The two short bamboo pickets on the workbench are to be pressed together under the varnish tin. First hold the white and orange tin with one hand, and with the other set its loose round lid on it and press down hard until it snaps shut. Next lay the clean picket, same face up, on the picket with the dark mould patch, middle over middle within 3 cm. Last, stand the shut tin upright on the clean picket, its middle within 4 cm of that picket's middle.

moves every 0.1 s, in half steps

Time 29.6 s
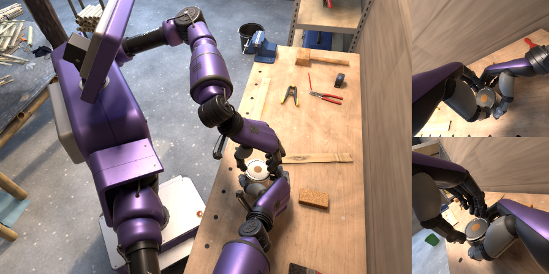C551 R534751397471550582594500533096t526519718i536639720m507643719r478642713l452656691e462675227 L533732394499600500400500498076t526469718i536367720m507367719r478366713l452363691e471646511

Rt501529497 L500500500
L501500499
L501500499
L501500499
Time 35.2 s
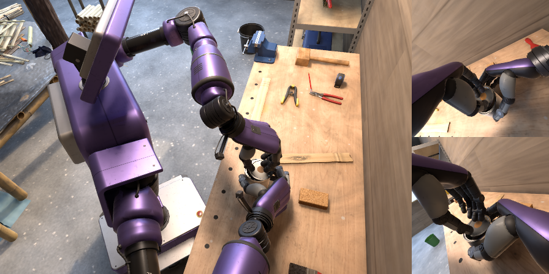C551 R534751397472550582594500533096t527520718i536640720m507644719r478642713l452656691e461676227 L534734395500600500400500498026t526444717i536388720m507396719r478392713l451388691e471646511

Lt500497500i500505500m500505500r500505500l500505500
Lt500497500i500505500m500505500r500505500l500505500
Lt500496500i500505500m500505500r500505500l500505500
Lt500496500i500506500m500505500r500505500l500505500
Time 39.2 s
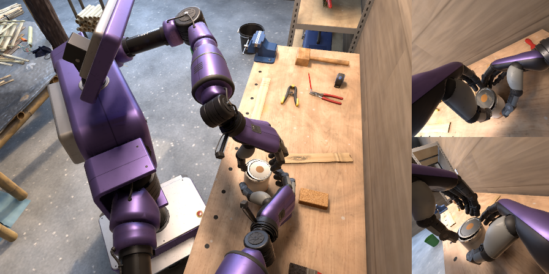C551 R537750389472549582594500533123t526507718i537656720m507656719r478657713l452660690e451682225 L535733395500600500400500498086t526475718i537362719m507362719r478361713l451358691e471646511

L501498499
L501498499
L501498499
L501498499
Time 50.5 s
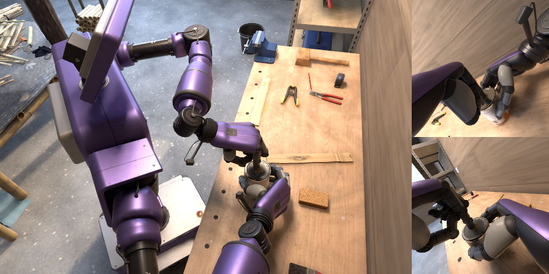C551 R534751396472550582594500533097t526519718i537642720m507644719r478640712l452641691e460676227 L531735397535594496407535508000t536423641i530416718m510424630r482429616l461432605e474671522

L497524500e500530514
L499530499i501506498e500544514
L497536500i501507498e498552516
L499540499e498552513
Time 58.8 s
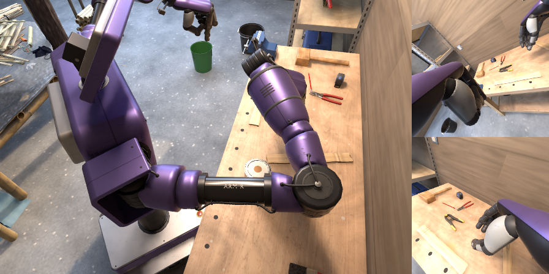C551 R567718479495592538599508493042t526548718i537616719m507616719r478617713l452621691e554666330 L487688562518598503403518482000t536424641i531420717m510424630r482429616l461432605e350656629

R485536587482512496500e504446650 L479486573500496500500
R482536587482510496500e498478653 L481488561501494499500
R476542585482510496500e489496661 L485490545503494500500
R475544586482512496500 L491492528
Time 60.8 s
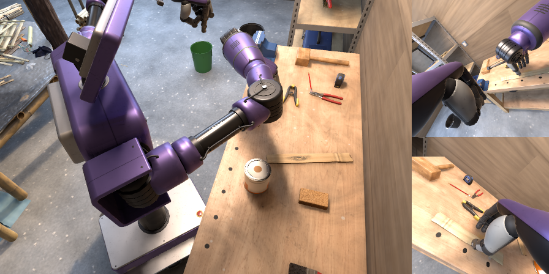C551 R556751526502600499595498469042t527548718i537616719m507616719r478617713l452621691e534667417 L483686576517598504404518479000t536424641i531420717m510424630r482429616l461432605e339660629

hold
hold
hold
R496516499
R496534496
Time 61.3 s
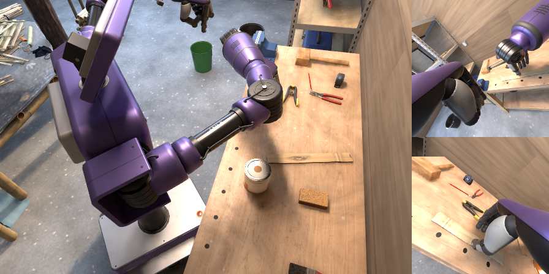C551 R556752526502600499595498469042t527548718i537616719m507616719r478617713l452621691e535668417 L483686576517598504404518479000t536424641i531420717m510424630r482429616l461432605e339660629

R496544496
R497538497501502499500
R497526500
R497514500
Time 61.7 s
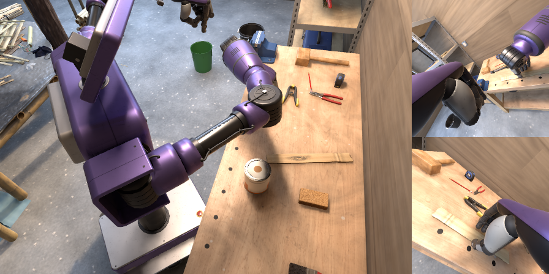C551 R556761526503600499595497468042t527548718i537616719m507616719r478617713l452621691e535673418 L483686576517598504404518479000t536424641i531420717m510424630r482429616l461432605e339660629

R499506499
R497500497
hold
hold
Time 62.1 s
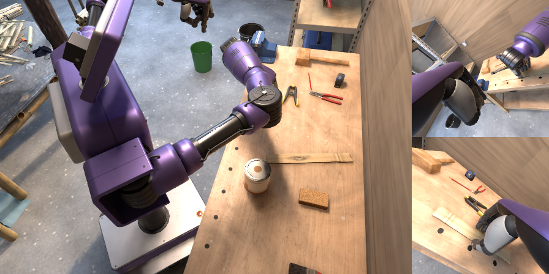C551 R556762526503600499595497468042t527548718i537616719m507616719r478617713l452621691e535674418 L483686576517598504404518479000t536424641i531420717m510424630r482429616l461432605e339660629

hold
hold
Rt500505500i500495500m500495500r500495500l500495500
hold
Ri500495500m500495500r500495500l500495500
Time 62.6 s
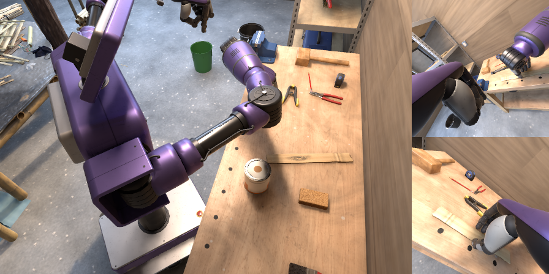C551 R556762526503600499595497468035t527551718i537612719m507613719r478614713l452617691e535674418 L483686576517598504404518479000t536424641i531420717m510424630r482429616l461432605e339660629

Rt500504500i500495500m500499500r500495500l500494500
Rt500504500i500495500r500495500l500494500
Ri500495500r500495500l500494500
Rt499504500i500495500r500495500l500494500
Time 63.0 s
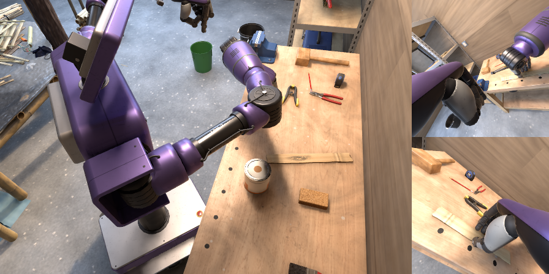C551 R556762526503600499595497468027t527556718i537607719m507612720r478608713l451610691e535674418 L483686576517598504404518479000t536424641i531420717m510424630r482429616l461432605e339660629

Rt499504500i500495500r500495500l500494500
Rt500504500i500499500r500495500l500494500
Rt500501500r500495500l501494500
Rt501509497i500493498m500497499r500499500l501501500
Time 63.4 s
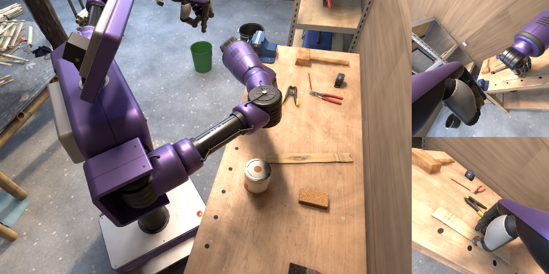C551 R556762526503600499595497468024t526558718i537605720m507612720r478602713l451602691e535674418 L483686576517598504404518479000t536424641i531420717m510424630r482429616l461432605e339660629

Rt502519494i499488496m500494498
Rt503527491i499483495m500492497
hold
hold
Ri499484494
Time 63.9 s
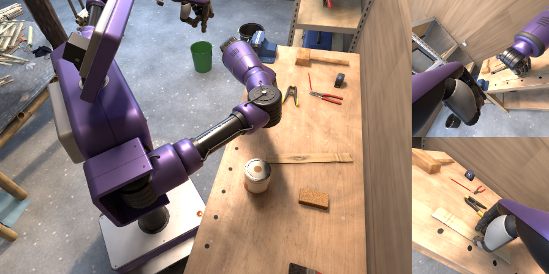C551 R556762526503600499595497468023t526559717i537604720m507611720r478602713l452605691e535674418 L483686576517598504404518479000t536424641i531420717m510424630r482429616l461432605e339660629

hold
hold
hold
hold
hold
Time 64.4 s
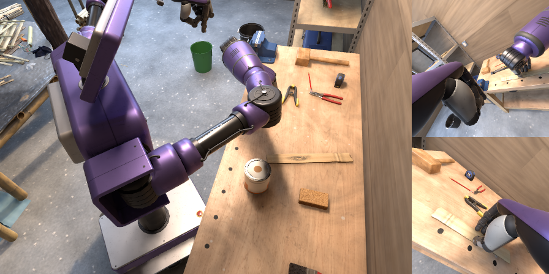C551 R556762526503600499595497468023t525559717i537604720m507611720r478602713l452605691e535674418 L483686576517598504404518479000t536424641i531420717m510424630r482429616l461432605e339660629

R496498499
hold
hold
hold
R499478499e494492508
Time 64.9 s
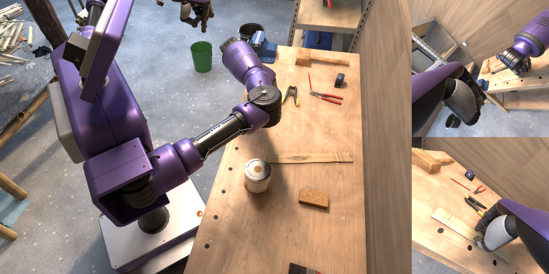C551 R556762526503600499595497468023t525559717i537604720m507611720r478602713l452605691e535674418 L483686576517598504404518479000t536424641i531420717m510424630r482429616l461432605e339660629

R499456496500498500500
R502430487500492500500
R506420475500488500500
R515420455501478501500e533460440
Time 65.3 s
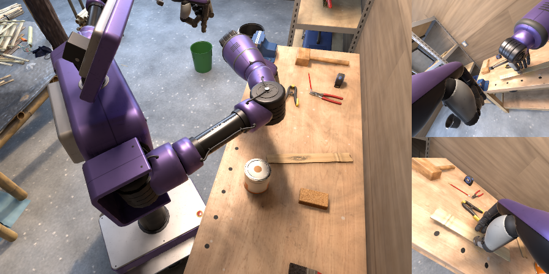C551 R557749524504600500596496473022t524559717i537604720m507612720r478602713l452605691e537666413 L483686576517598504404518479000t536424641i531420717m510424630r482429616l461432605e339660629

R523430438500470503500
R526436430499466504500
R525442428499464504500
R525444431497466503500e534478392
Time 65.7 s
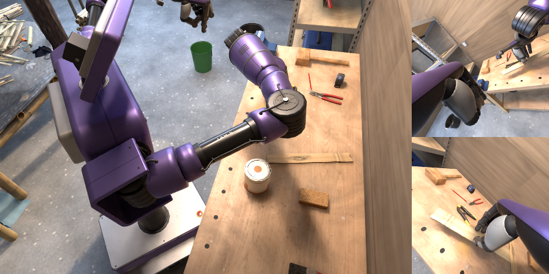C551 R562735509504600501600496499022t524559717i537604720m507612720r478602713l452605691e547656389 L484686576517598504404518479000t536424641i531420717m510424630r482429616l461432605e339660629

R526444430497468503500
R526444430499468504500
R526448430500466503500
R526456430500466503500e514506391
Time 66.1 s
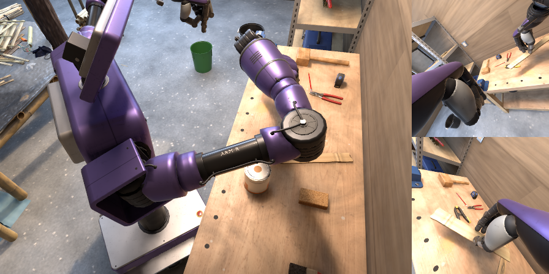C551 R568724494504600501596496527022t524559717i537604720m507612720r478602713l452605691e552652362 L484686576517598504404518479000t536424641i531420717m510424630r482429616l461432605e339660629

R526466430500466503500e508508394
R525472431500468503500
R526480430500468503500
R526492430500466503500
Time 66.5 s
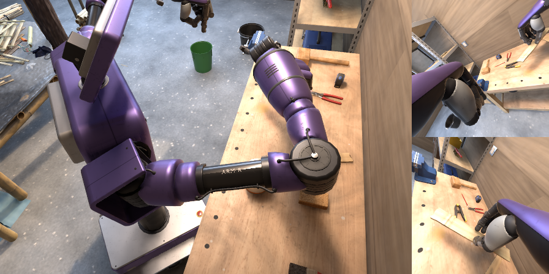C551 R574718479503600501586497552022t524559717i537604720m507612720r478602713l452605691e553653337 L483686576517598504404518479000t536424641i531420717m510424630r482429616l461432605e339660629

R526500430500466503500e494536408
R526506430501468501500e490534412
R526514430503468503500
R526524430503468503500
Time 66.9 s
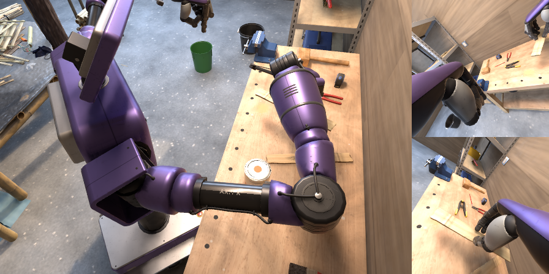C551 R580720464503600501568497573022t524559717i537604720m507612720r478602713l452605691e549659314 L483686576517598504404518479000t536424641i531420717m510424630r482429616l461432605e339660629

R526534430501468501500
R526542430500468503500 L499498499
R526546430500468503500
R528550431503468503500e484540455
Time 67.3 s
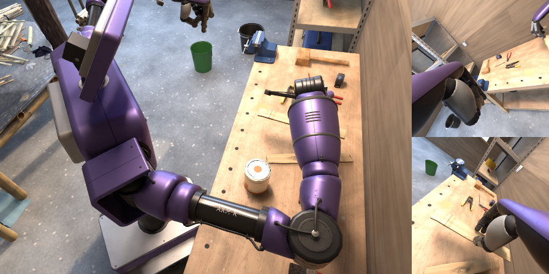C551 R586729449502600502545498589022t524559717i537604720m507612720r478602713l452605691e544668297 L484686576517598504404518479000t536424641i531420717m510424630r482429616l461432605e339660629

R526552430503468503500
R528552428500468503500
R525552431499468501500
R525546440500472503500
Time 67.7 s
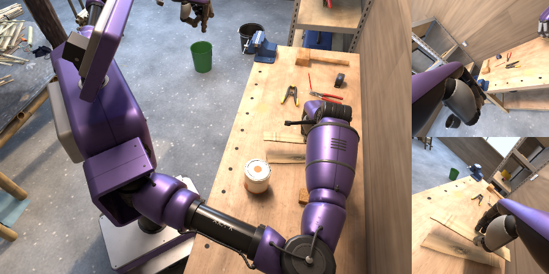C551 R592741434502600503519497598022t524559717i537604720m507612720r478602713l452605691e539676286 L484686576517598504404518479000t536424641i531420717m510424630r482429616l461432605e339659629

R521540447500478503500
R515530461499484501500
R507520473496490501500
R502508487496496501500
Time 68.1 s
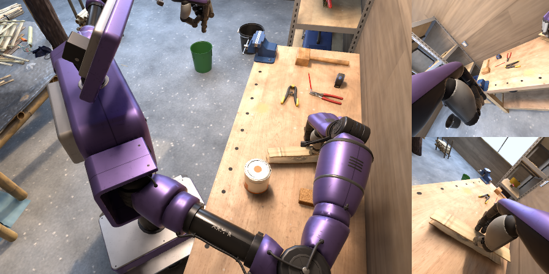C551 R596748425500600504504496600022t524559717i537604720m507612720r478602713l452605691e537681283 L484686576517598504404518479000t536424641i531420717m510424630r482429616l461432605e339659629

hold
hold
R499498499
R499502499
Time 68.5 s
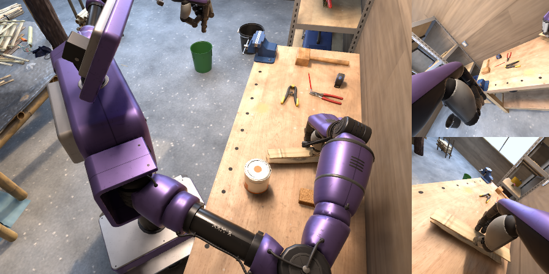C551 R596748425500600503504497600022t524559717i537604720m507612720r478602713l452605691e538681284 L484686576517598504404518479000t536424641i531420717m510424630r482429616l461432605e339659629

R497518500499504499500
R499534501500508500500e511512520
R499542501500508500500e511514520
R499538499501504499500e511520520
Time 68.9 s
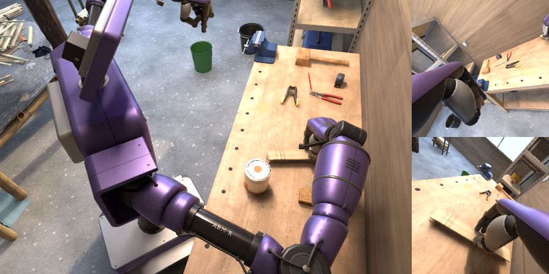C551 R596755425499600502508498600022t524559717i537604720m507612720r478602713l452605691e538682284 L484686576517598504404518479000t536424641i531420717m510424630r482429616l461432605e339659629

R497528497e511520520
R497516497e511514520
R497506500e512508521
hold
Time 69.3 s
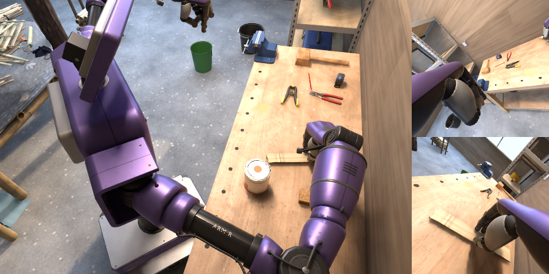C551 R596759425500600503509497600022t524559717i537603720m507612720r478602713l452605691e537683283 L483686576517598504404518479000t536424641i531420717m510424630r482429616l461432605e339659629

hold
hold
R497500500t505526491i499486495m501492497r500501500l499501500
R497498500t503506498i500504500m500507500r499516503l498514503
Rt502468503i500537503m500535502r499543504l496533503
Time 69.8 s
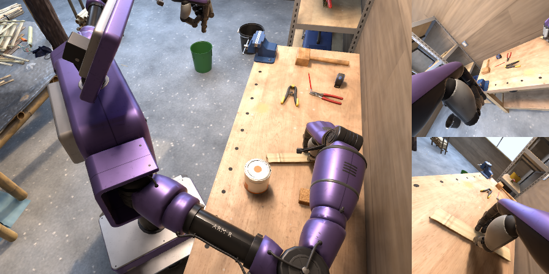C551 R596759425500600503509497600024t525561717i537607720m507615720r477611715l450614693e537683283 L484686576517598504404518479000t536424641i531420717m510424630r482429616l461432605e339660629

R499494499t501446502i500550502m500546501r501551502l496551498
R499478499t500438501i500555499r501548497l499543494
R494460497t501462497i500531497m500522498l502529492
R480442491500498500500t501484498i500515498m500513499r500514497l504514494
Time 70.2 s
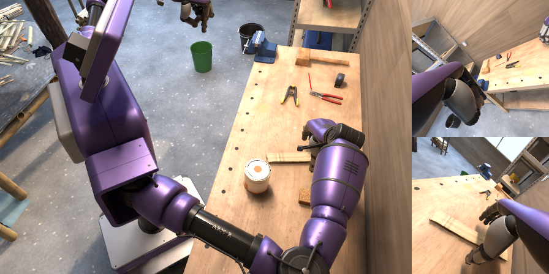C551 R595754425500600503509497600140t526497718i537666720m507662720r478667714l449666688e537682282 L484686576517598504404517479000t536424641i531420717m510424630r482429616l461432605e339660629

R463432483499496499500i500504499m500509499r500504499l503507497
R438438471497492500500e494480491
R418450462497488500500t500501500e488484481
R410460459499488501500e483492477
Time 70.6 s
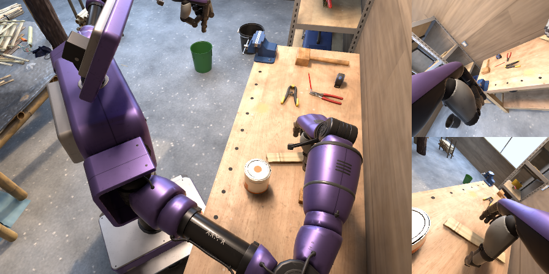C551 R581741418503600503502497600146t526496718i537668719m507668720r478669713l451670686e532678274 L483686576517599504404517479000t536424641i531420717m510424630r482429616l461432605e339659629

R409466455497488506500e483494477
R409464455497486506500
R407464456496486507500
R409462458496486507500
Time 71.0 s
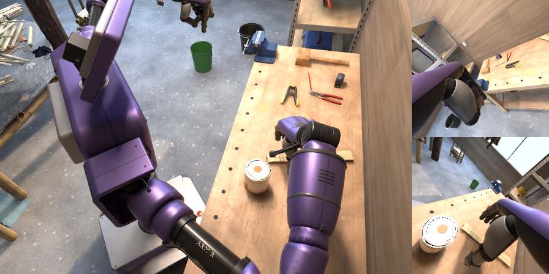C551 R561733409503600502493498600146t526496718i537668719m507668720r478669713l452670686e522676263 L484686576517598504404517479000t536424641i531420717m510424630r482429616l461432605e339660629

R410464456494486506500
R409466455494486506500
R409466458496486507500
R417470461496488507500e494494491
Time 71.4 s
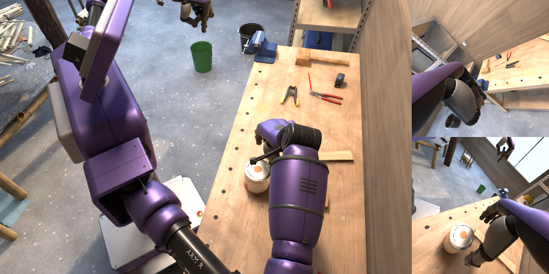C551 R541726400504600502483499599146t526496718i537668719m507668720r478669713l452670686e513675254 L484686576517598504404517479000t536424641i531420717m510424630r482429616l461432605e339660629

R431478467496490507500e499494499
R455496480e510500507
R479514490496496507500e521504519
R490514496e528504520
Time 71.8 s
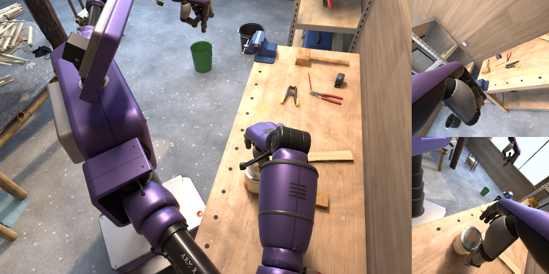C551 R533726396502600500479500598146t526496718i537668719m507668720r478669713l452670686e508675250 L484686576517598504404518479000t536424641i531420717m510424630r482429616l461432605e339660629

Re527502522
hold
R499498499
R499502499t500504500i500496500m500496500r500496500l500497501
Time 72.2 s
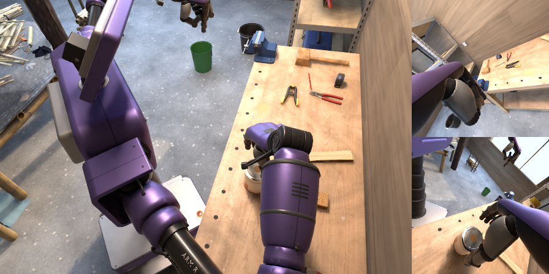C551 R533726396501600499479501598146t526496718i537668719m507668720r478669713l452670686e509675251 L483686576517598504404518479000t536424641i531420717m510424630r482429616l461432605e339660629

R499516499t500505500i500495500l500496502
R497532500i500495500m500496500r500496500l500498501
R497550500501500501500t500504500i500495500m500495500r500495500l500501500
R497562500t500504500i500495500l500498501
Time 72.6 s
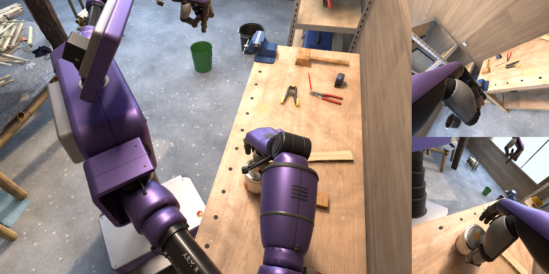C551 R533735396499600499479501598133t527502718i537661719m507662720r478663713l452667687e509676250 L484686576517598504404518479000t536424641i531420717m510424630r482429616l461432605e339660629

R499562499t500504500i500495500m500495500r500495500l500496502
R497554497t500504500i500495500m500495500r500495500l500495502
R497538497t500504500i500495500m500495500r500495500
R497526497t500504500i500495500m500495500r500495500
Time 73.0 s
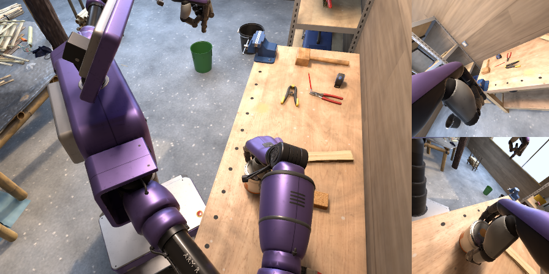C551 R533747396499600499479501598122t527507718i537655719m507656720r478657713l452662689e508678250 L484686576517598504404518479000t536424641i531420717m510424630r482429616l461432605e339660629

R499512499t500504500i500495500m500495500r500495500l500497501
Rt500504500i500495500m500495500r500495500l500490502
Rt500504500i500495500m500495500r500495500
Rt500504500i500495500m500495500r500495500l500493501
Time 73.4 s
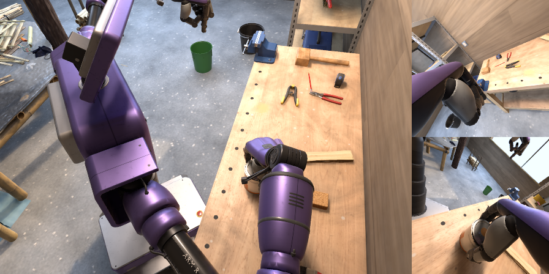C551 R533748396500600500479500598111t527512718i537648719m507650720r478650713l452652691e507679249 L484686576517598504404518479000t536424641i531420717m510424630r482429616l461432605e339660629

Rt500504500i500495500m500495500r500495500l500495500
Rt500504500i500495500m500495500r500495500
Rt500504500i500495500m500495500r500495500l500496500
Rt500504500i501500500m500495500r500495500l500496500
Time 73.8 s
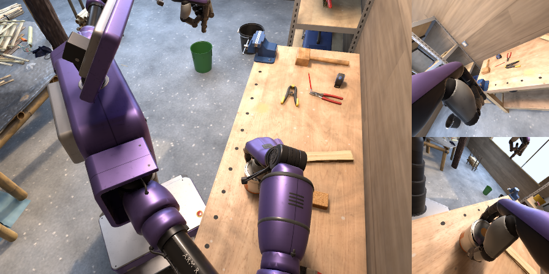C551 R533748396500600500479500598102t527516718i537644719m507644720r478644713l452646691e507679249 L484686576517598504404518479000t536424641i531420717m510424630r482429616l461432605e339660629

Rt500504500i500501500m500500499r500495500l500496500
Rt500509500i500495500m500498499r500496500l500497500
Rt501520499i499489500m500495499r500497500
Rt501528497i499484499m500491499
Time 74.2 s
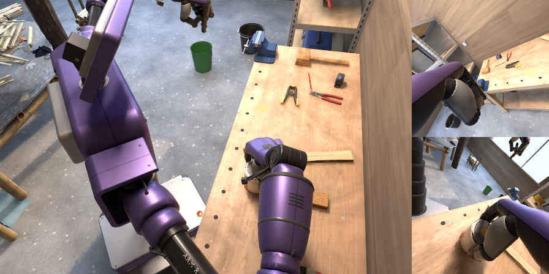C551 R533748396500600500479500598098t527519718i537643720m507644719r478639713l452643691e507679249 L484686576517598504404518479000t536424641i531420717m510424630r482429616l461432605e339660629

hold
Rt501529497i500483499m500489499r500497500l500497500
Rt501528497i500482498
hold
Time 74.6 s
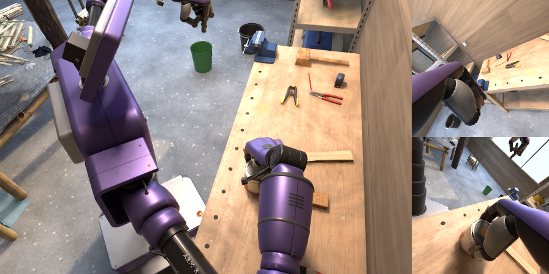C551 R533748396500600500479500598097t527520718i537643719m507644719r478637713l452640691e507679249 L484686576517598504404518479000t536424641i531420717m510424630r482429616l461432605e339660629

R497496500
R497480500
R500458500
R513436504500502500500
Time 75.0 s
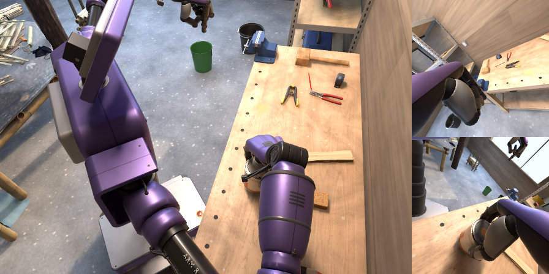C551 R533742396500600500479500598097t527520718i537643719m507643720r478636713l452640691e507678249 L484686576517598504404517479000t536424641i531420717m510424630r482429616l461432605e339660629

R528426512500506500500e545484535
R555442525499510501500
R579464538499512501500
R590484544499514501500
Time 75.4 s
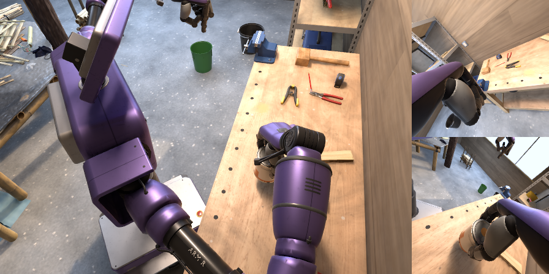C551 R547732402498600500487500599097t527520718i537643719m507643720r478636713l452640691e515676256 L484686576517598504404518479000t536424641i531420717m510424630r482429616l461432605e339660629

R593492544500516497500
R591492542501516496500e560496564
R589490542503516494500e556494566
R591490542502516493500e552498562
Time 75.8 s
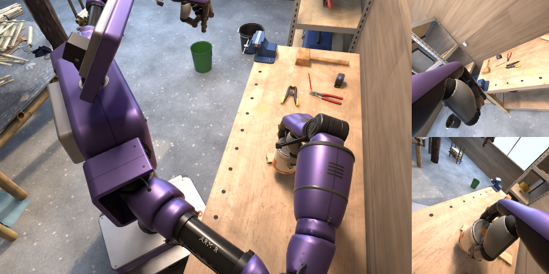C551 R568732412496600499498501600097t527520718i537643719m507643720r478636713l452640691e526675267 L484686576517598504404518479000t536424641i531420717m510424630r482429616l461432605e339660629

R591492542502516493500e551498567
R591492542503514492500e549502567
R589490542503514492500e546502567
R579496538502514493500e542500566
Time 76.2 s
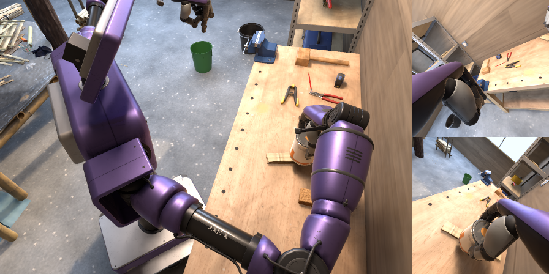C551 R588731421496600499509502600097t527520718i537643719m507643720r478636713l452640691e535674280 L484686576517598504404518479000t536424641i531420717m510424630r482429616l461432605e339660629

R566500531503514492500
R539510517
R513520504503504492500
R500514500
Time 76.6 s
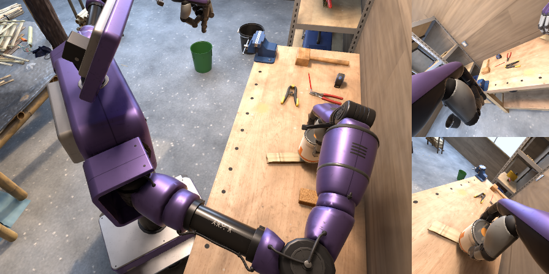C551 R596735424498600499514501599097t527520718i537643719m507643720r478636713l452640691e539674285 L484686576517598504404518479000t536424641i531420717m510424630r482429616l461432605e339659629

hold
hold
hold
R499512501
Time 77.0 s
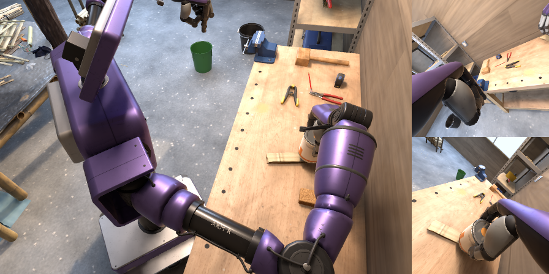C551 R596735425500600500514500599097t527520718i537643719m507643720r478636713l452640691e538675284 L484686576517598504404518479000t536424641i531420717m510424630r482429616l461432605e339659629

R500530503
R500532503
R499518501
R496508499
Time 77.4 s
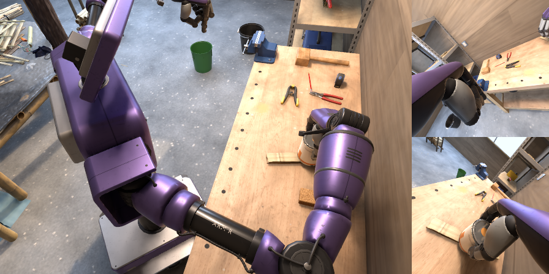C551 R596742425499600500514500599097t527520718i537643719m507643720r478636713l452640691e538677285 L484686576517598504404517479000t536424641i531420717m510424630r482429616l461432605e339659629

R496504499
R499502499
hold
hold
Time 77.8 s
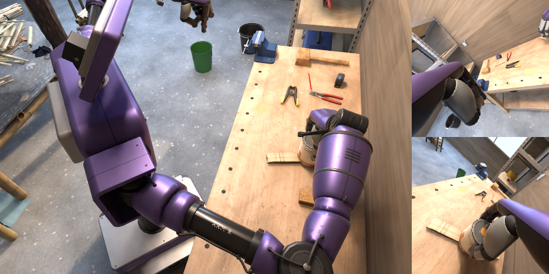C551 R596742425500600500514500599097t527520718i537643719m507643720r478636713l452640691e538678284 L484686576517598504404518479000t536424641i531420717m510424630r482429616l461432605e339659629

hold
Rt500521498i499487499m501492499
R499498499t500507500i500496500m500497500
Rt500499500i500501500m500501500r500501500l500501500
